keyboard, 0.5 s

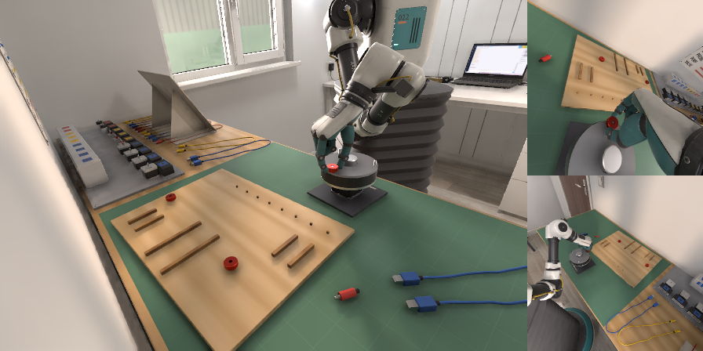R 129 283 538, 0 100 -1, -96 0 -29, 10, tips 14 29 124, 15 64 125, 7 45 63, -10 41 56, -22 41 51. Base. Camera 387, -4 48 88, 100 9 0

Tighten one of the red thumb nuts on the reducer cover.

> e1 x10
